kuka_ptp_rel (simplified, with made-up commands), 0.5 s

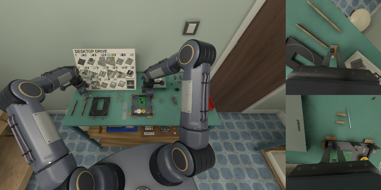R joints -2 48 1 96 -33 41 -57, 499 -177 27, 0 -1 -100, -100 8 0, 22. L joints 10 60 10 61 -33 62 -59, 621 254 39, 0 1 -100, 94 34 0, 19. Torso joints 541. Base. Head -15 54. Camera 45 -18 724, 56 -15 -82, -26 -97 0

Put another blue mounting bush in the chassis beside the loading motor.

R: PTP_REL {A1 4.28, A2 3.33, A3 4.98, A4 -16.77, A5 6.36, A6 10.51, A7 -7.08}
L: PTP_REL {A1 -0.01, A2 0.05, A3 0.00, A4 -0.09, A5 0.00, A6 0.05, A7 -0.02}
